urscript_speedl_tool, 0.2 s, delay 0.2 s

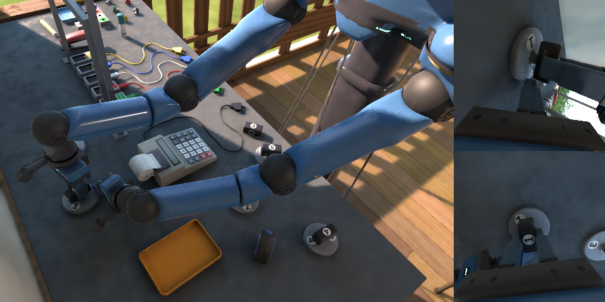R -316 757 459, -1 100 -1, -77 0 64, 28. L -275 782 485, -67 51 54, -39 -86 33, 0. Base. Camera 1678, 7 78 63, 100 -9 0

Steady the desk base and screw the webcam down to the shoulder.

speedl(in_tool([0.000, 0.000, 0.005, 0.00, 0.01, 0.00]), a=5) # right
rq_move(109) # right
speedl(in_tool([0.000, 0.000, 0.000, 0.00, 0.00, 0.00]), a=5) # left
rq_move(252) # left
set_base([0.000, 0.000, 0.00])
